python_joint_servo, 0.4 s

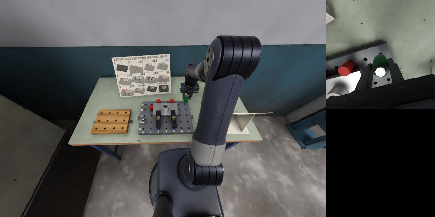R joints 3 36 89 0 55 -3, 509 -26 104, -1 0 -100, -1 -100 0, 35. Torso joints 530. Base. Head -1 55. Camera 13 152 694, 57 -1 -82, -2 -100 0
arm.servo_j([0.056, 0.636, 1.550, -0.004, 0.960, -0.044])
arm.gripper.move(0.035)
torso.move(0.530)
base.move(0.000, 0.000, 0.000)
head.move(-0.023, 0.967)

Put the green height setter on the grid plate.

arm.servo_j([0.058, 0.667, 1.561, -0.006, 0.915, -0.043])
arm.gripper.move(0.000)
